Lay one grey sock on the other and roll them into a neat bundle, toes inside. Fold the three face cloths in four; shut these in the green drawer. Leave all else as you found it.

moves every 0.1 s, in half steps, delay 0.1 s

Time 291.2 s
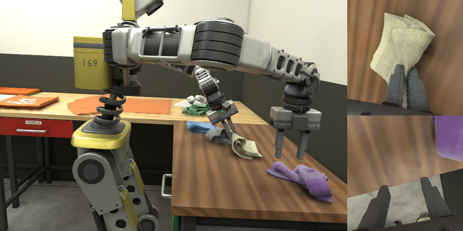C513 R579567425500600500600500495045e521498384 L561581515552586502414552498007e525519585

L470522499499500494500
L470522499501500494500
L468522499501500494500
L468520497501500494500
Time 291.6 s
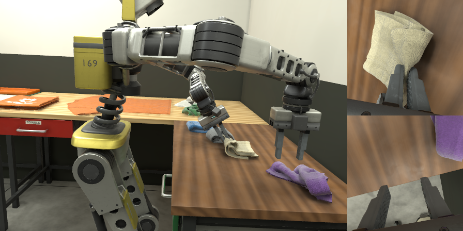C513 R579567425500600500600500495045e521498384 L555586515555583501417555498007e523524585

L468520499501500494500
L468518499501500492500
L468516499501500492500
L468516499501500492500
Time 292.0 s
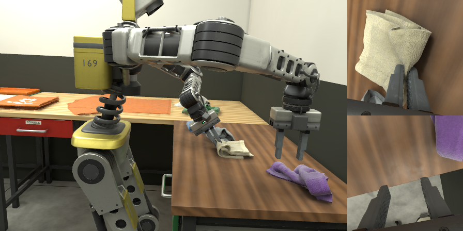C513 R579567425500600500600500495045e521498384 L547590515559580502420559498007e521529584

L480510500e499510494
hold
hold
hold
